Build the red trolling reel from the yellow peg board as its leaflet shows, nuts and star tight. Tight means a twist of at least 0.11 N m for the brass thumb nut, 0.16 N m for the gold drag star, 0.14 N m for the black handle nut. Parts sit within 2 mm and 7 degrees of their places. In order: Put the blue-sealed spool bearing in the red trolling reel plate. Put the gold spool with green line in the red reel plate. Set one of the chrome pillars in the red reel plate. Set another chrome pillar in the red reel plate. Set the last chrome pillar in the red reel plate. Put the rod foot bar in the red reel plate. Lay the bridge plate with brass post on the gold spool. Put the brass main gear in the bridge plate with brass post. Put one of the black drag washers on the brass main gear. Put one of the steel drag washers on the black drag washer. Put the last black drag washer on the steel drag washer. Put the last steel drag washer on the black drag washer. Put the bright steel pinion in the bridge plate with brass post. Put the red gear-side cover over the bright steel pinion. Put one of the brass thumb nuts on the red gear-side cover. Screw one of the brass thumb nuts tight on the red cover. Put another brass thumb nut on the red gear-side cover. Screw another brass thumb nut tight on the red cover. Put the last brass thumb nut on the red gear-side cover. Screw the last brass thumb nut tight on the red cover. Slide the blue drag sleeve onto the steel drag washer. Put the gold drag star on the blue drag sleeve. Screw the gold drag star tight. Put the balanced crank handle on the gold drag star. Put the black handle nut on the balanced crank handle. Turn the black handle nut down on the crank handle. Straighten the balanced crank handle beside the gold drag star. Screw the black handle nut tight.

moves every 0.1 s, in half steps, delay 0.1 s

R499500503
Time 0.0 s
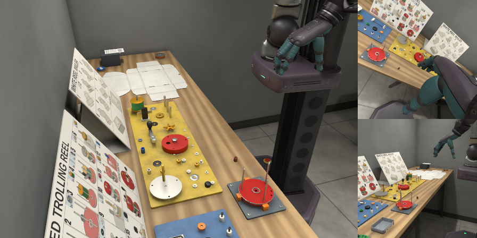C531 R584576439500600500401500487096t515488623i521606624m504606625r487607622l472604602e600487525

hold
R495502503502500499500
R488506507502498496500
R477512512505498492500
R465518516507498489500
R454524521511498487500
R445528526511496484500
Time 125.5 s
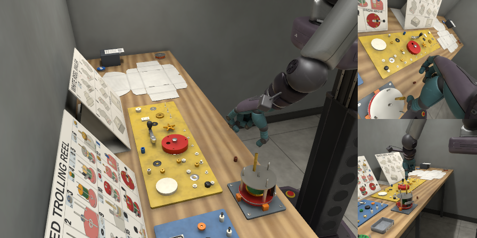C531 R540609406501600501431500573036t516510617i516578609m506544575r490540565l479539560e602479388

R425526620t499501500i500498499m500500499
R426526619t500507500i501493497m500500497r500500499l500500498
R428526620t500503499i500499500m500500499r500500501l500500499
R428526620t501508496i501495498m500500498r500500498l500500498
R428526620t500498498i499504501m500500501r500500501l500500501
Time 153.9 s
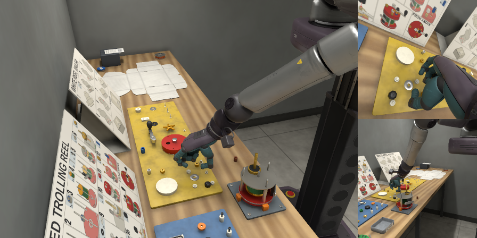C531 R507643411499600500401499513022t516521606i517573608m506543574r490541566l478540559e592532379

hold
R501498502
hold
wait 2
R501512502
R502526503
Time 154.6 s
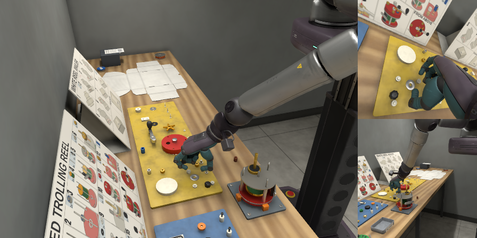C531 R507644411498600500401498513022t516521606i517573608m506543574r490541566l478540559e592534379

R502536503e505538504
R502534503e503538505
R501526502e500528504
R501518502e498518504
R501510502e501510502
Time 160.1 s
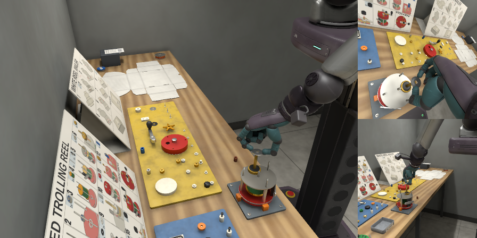C531 R548618398498600496412500548013t517526607i518564608m507544567r490541560l479540554e623493382

hold
R501504502
R499504503
R499504503
R499504503
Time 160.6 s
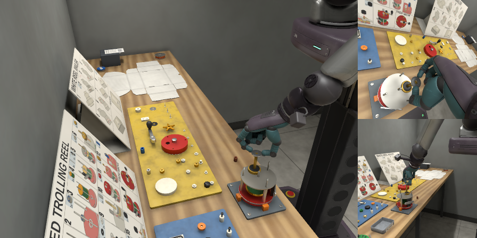C531 R548619398498600496412500548013t517526607i518564608m507544567r490541560l479540554e623494382

R501504502
hold
R501502502
hold
hold
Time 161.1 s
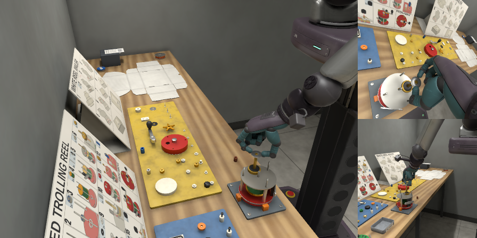C531 R548619398498600496412500548013t517526607i518564608m507544567r490541560l479540554e623495382

R501516502
R502534503
R502552503
R502556503
R501548502
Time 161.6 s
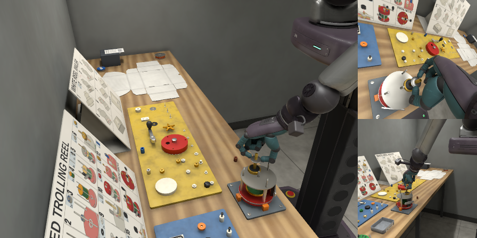C531 R548625398498600496412500548013t517526607i518564608m507544567r490541560l479540554e623499380

R499536503
hold
hold
R501502502t501502499i500497499m500499501
hold
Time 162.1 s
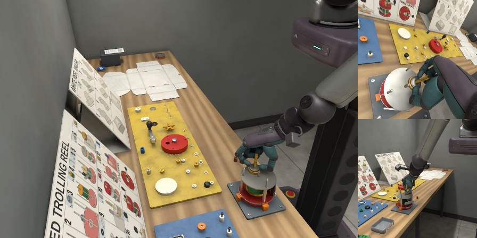C531 R548631398498600496412500548013t517526607i518564608m507544567r490541560l479540554e623507378

hold
Rt500501499i500498499
Ri500499500
Rt499499500i500501500
Rt499496501i500503500
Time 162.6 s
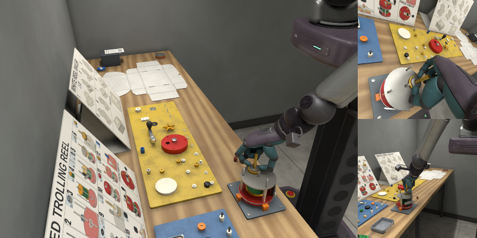C531 R548631398498600496412500548012t518527607i517564608m507543568r490541560l479540554e623507378

Rt499494501i499505500
Rt499496500i499507500m500500503r500500502l500500502
Rt500498499m500500504r500500503l500499504
Rm500500505r500501503
Rr500500502
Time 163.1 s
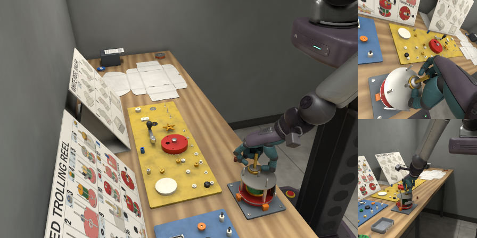C531 R548631398498600496412500548021t517521607i517572608m507543571r490541562l478539557e623507378

Rr500500502l501500502
Rm500500501
Rr500500502
Rr500499501
Rr500499501
hold
R501486502i500501500
R501462502e499460510
R501438502e499436517
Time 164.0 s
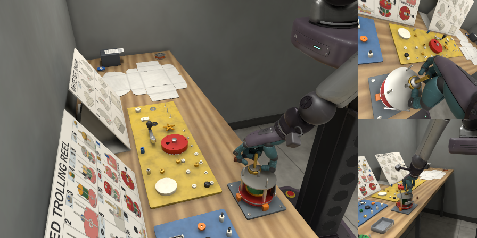C531 R548631398498600496412500548022t517521606i517572608m507543574r490540566l479539560e623507378

R499424503e500422523
R493424511500498500500e496424524
R480428528500496500500e487436522
R457450553501492502500e470466509
R433480580501488502500e451512492
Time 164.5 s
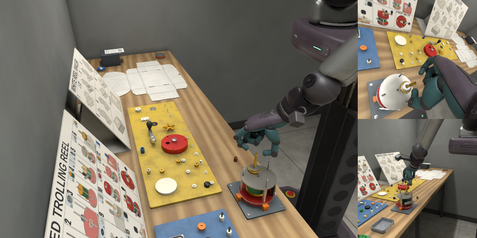C531 R547617399498600496412500547022t517521606i517573608m507543574r490540566l479539560e622493382

R419508598502484499500e433552477
R410522607502484499500e423582472
R410526610502482499500e412592473
R411526612501482502500
R411526612501482502500
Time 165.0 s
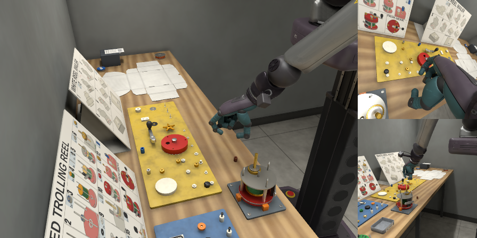C531 R531617417499600497408500538022t517521606i517573608m507543574r490540566l479539560e609501379

R411526612501482502500
R410526610501484502500e383604519
R410526610501484502500e381600531
R410526610501484502500e383596542
R411526612503482501500e381592558
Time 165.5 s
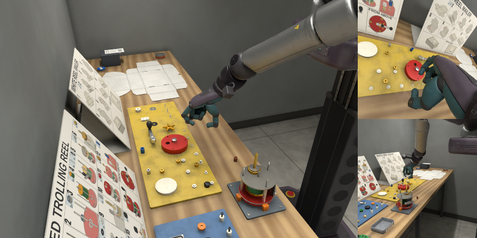C531 R512623440499600497404499526022t517521606i517573608m507543574r490540566l479539560e585522380

R411526612503482501500e386584566
R411528612503482501500e387578579
R412528611501482502500e392568588
R411528612501484502500e396564599
R410526610501484502500e403556607
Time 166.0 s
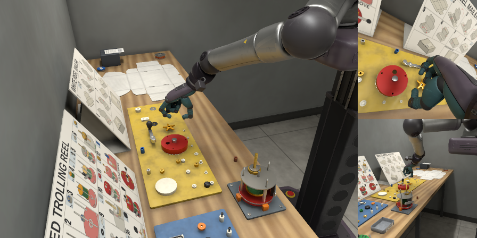C531 R493629462499600499401499514022t517521606i517573608m507543574r490540566l479539560e561539394

R410526610501484502500e412554613
R419534602501484502500
R430548589501486502500
R450556565501490502500
R470556539e481542558
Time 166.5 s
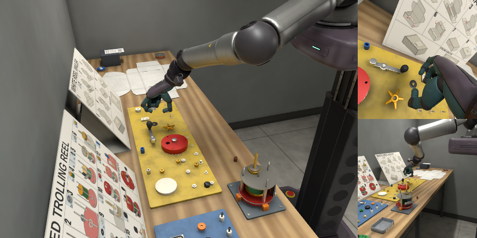C531 R475636484499600499400499502022t517521606i517573608m507543574r490540566l479539560e543550417

R487544517
hold
hold
hold
hold
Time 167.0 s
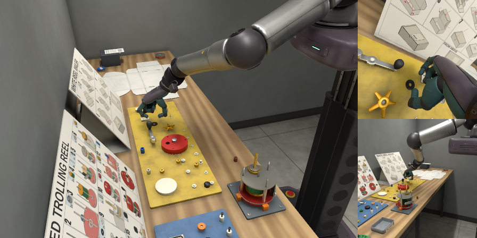C531 R471644488499600500400499500022t517521606i517573608m507543574r490540566l479539560e541556424

R501514502
R501528502
R501536502
R501534502
R503528501
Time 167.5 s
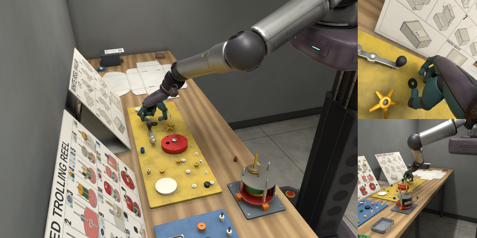C531 R471648489499600500400499500022t517521606i517573608m507543574r490540566l479539560e541557426

R503520501
R503512501
hold
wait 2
Rt500505500i501490500
hold
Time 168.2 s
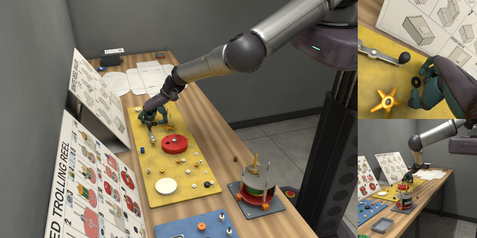C531 R471652489498600500400498500022t517521606i517573608m507543574r490540566l479539560e541559427

Ri500495500
Ri500497500
Rt500502500
Rt500503500
Rt500505500
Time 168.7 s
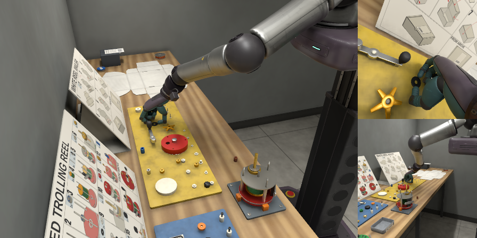C531 R471652489499600500400499500013t517526606i518564608m507543574r490540566l479539560e541559427

Rt500501500
Rt501503499i501496499m500500499r500500498l500500498
Rt501504498i501495498m500500497r500500497l500500497
Rr500500497
Rt500505498i501494498m500500497r500500497l501500497
R500500500m500500497r500500497
hold
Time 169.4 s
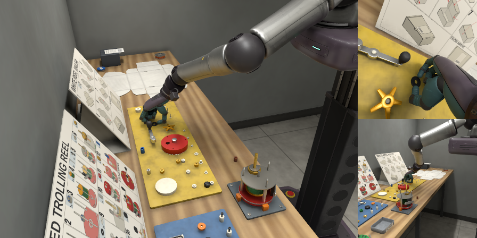C531 R471652489499600500400499500012t517527607i518564608m507543571r490540563l479539557e541559427

Rm500500497r500500497l500500498
hold
Rm500500497r500501497l500501498
R500494500e503504498
R500486500m500500497l500501498
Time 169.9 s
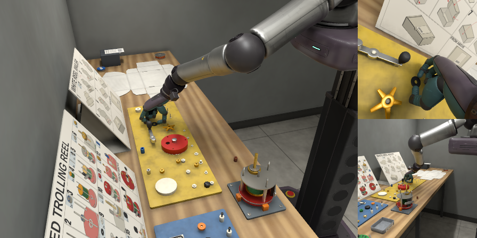C531 R471652489499600500400499500012t517527607i518564608m507543566r490540558l479540553e541559427

R502468499
R508452493m500501498r499501499l500501499
R522436475500504500500e511462452
R542430454500506500500e526456426
R563436430498510501500t500504498m500501500r500502499e544454406
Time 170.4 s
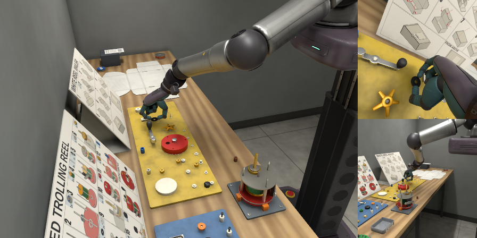C531 R472644487498600500400498501012t517527607i518565609m507544563r490542557l478541551e541556423

R577450414497514499500e562454393
R585464405497516499500e575456392
R589470400499516498500e583448394
R589472400499516498500e589446403
R589472400499516498500e596440407
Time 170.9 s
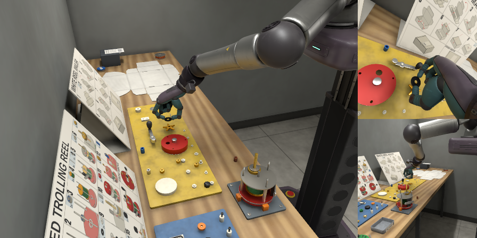C531 R488634468498600499401498511013t517527607i518565608m507545563r490543556l478541551e554547402

R589472400497516499500e601436416
R589470400497516499500e605430426
R589470400497516499500e608424435
R589470400499516498500e615418443
R589470400499516498500
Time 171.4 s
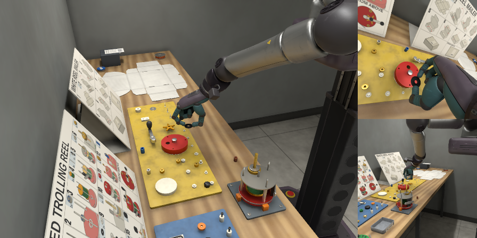C531 R506628447498600498403498522013t517527607i518565608m507545563r490543556l478541551e575533385

R589472400499516498500
R589472400497516499500
R589472400497516499500e608402489
R589470400497516499500e605402500
R589470400497516499500e603404508
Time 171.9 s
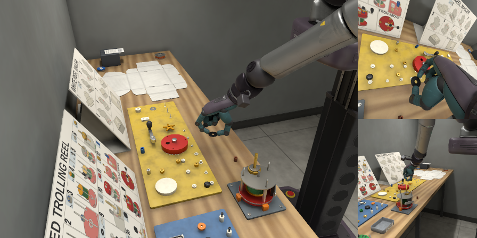C531 R524623426498600497406499534013t517527607i518565608m507545563r490543556l478541551e599515377

R589470400499516498500
R588470401499516498500
R583472406499516498500
R577478414497514499500
R556494438497510499500
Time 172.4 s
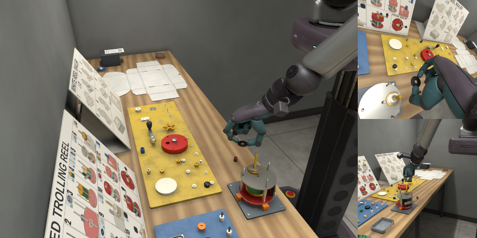C531 R542616405497600496410499545013t517527607i518565608m507545563r490543556l478541551e618496381

R536510462
R516514484500504500500
hold
hold
hold
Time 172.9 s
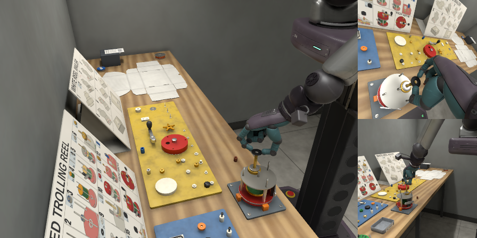C531 R548618398497600496412500548013t517527607i518565608m507545563r490543556l478541551e624493382

hold
R501502502
hold
R501504502
R499504503
R499504503
R499504503
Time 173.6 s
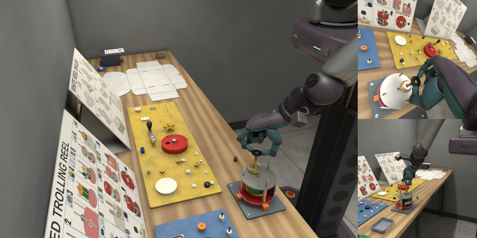C531 R548618398497600496412500548013t517527607i518565608m507545563r490543556l478541551e624494382

R501504502
R501504502
hold
hold
hold
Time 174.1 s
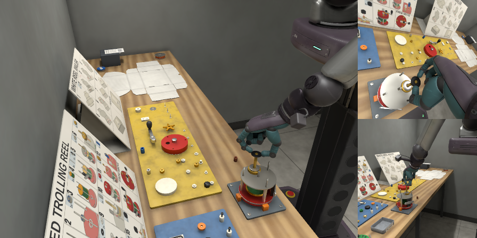C531 R548619398497600496412500548013t517527607i518565608m507545563r490543556l478541551e624495382

R501516502
R501534502
R501550502
R502554503
R502546503
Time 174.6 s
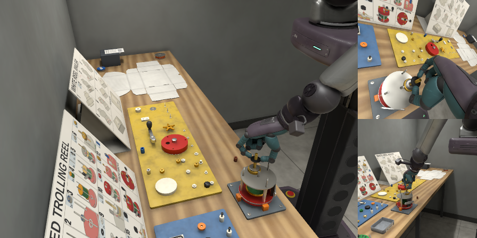C531 R548625398497600496412500548013t517527607i518565608m507545563r490543556l478541551e624500380

R500534504
R499518503
hold
hold
hold
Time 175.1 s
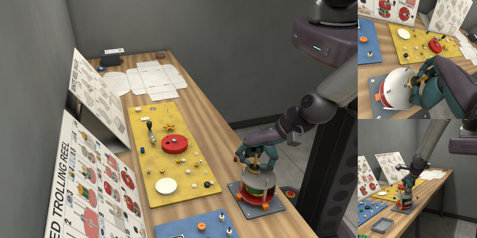C531 R548630398497600496412500548013t517527607i518565608m507545563r490543556l478541551e624507378

Rt500503499i501495498
Rt500501499i500498499
Rt500499500i500501500
Rt500496500i500503500
Rt499494500i499506500
Rt499495500i499508500m500499505r500498503l500499502
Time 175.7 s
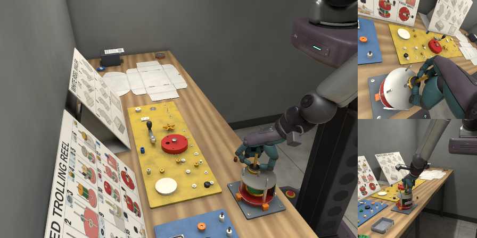C531 R548630398497600496412500548014t517526607i518566608m507545563r490543556l478541551e624507378

Ri499505499m500500506r500499503l500498505
Rt500499499m500500506r500498506l500499504
Rm500500506
Rm500499505l501500502
Rr500500502
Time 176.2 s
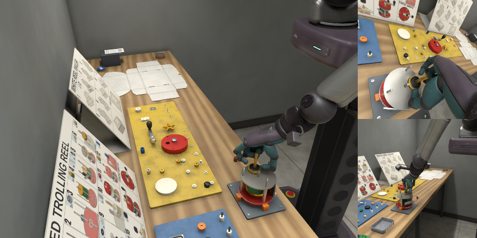C531 R548630398497600496412500548023t517521606i517573608m507544571r490541562l478540556e624507378

Rr500500502
Rr500500502l500500502
Rr500500502
Rl500500502
R501486502
R501462502
R501440502
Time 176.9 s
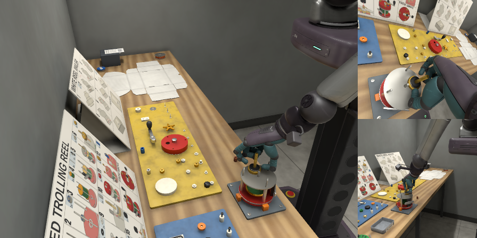C531 R548630398497600496412500548022t517521606i517573608m507544574r490541566l478539559e624507378

R501428502
R492434514
R478448537
R457470568
R440494594502500499500
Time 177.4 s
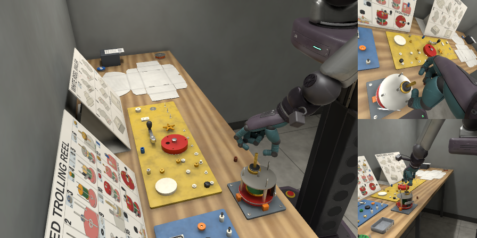C531 R547618400497600496412500548022t517521606i517573608m507544574r490541566l478539560e624494382

R427510611502502499500
R422516619e404552483
R422518623
R424518622
R424518622502502499500
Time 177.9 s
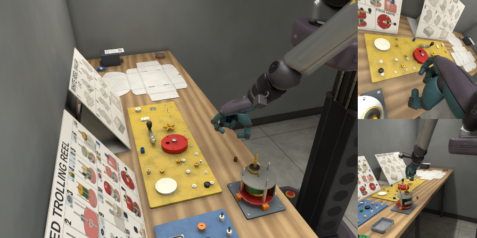C531 R532619421498600496413500549022t517521606i517573608m507544574r490541566l478539560e606501379

R422518623
R421520622503502501500e379570524
R422520623e381570531
R423518621e383566542
R424518622501502502500e383562554
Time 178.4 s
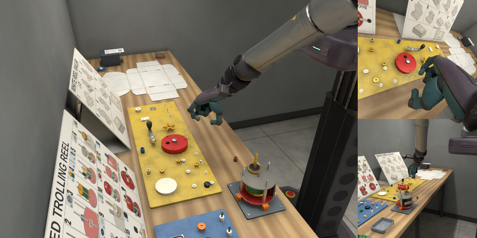C531 R516623446498600498413500550022t517521606i517573608m507544574r490541566l478539560e581514382

R424518622e385556564
R424518622502502499500e388548574
R422518623
R422518623503502501500
R424518622e406534596
